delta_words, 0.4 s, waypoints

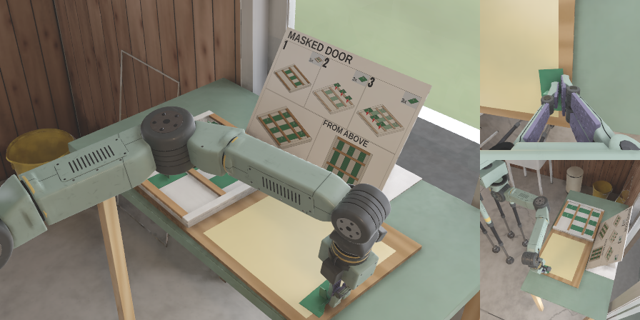R 169 820 742, -3 97 25, 64 21 -74, 3. Camera 854, 0 58 82, 100 1 0

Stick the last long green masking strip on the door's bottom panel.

R right 2 down 1 near 1 tipaway 0 close 3
